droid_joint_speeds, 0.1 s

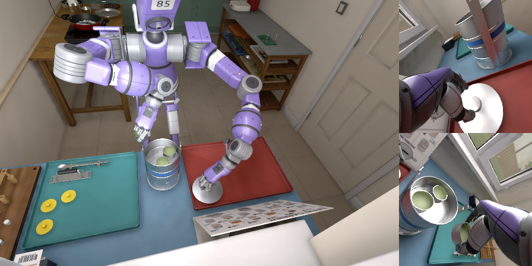R joints 137 17 -113 128 78 -104 122, 391 -91 232, -14 -35 -93, 93 -37 0, 32, tips 15 14 124, 15 78 125, 6 45 63, -10 43 56. L joints 101 43 -96 71 118 -47 -61, 572 174 72, 0 0 -100, -31 95 0, 52, tips 15 -14 124, 24 -81 125, 6 -80 125, -10 -40 67. Torso joints 418. Base. Camera 990 -51 879, -65 22 -73, 22 97 10

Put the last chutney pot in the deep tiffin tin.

[0.04, -0.35, 0.00, -0.77, 0.27, 0.01, -0.15, 0.82, 0.000, 0.000, 0.000, 0.000, 0.000, 0.000, 0.000, 0.000, 0.000, 0.000, 0.000, 0.000, 0.02, 0.00, 0.00, 0.01, -0.01, 0.00, 0.02, 0.46, 0.000, 0.000, 0.000, 0.000, 0.000, 0.000, 0.000, 0.000, 0.000, 0.000, 0.000, 0.000, -0.005, 0.000, 0.000, 0.00]
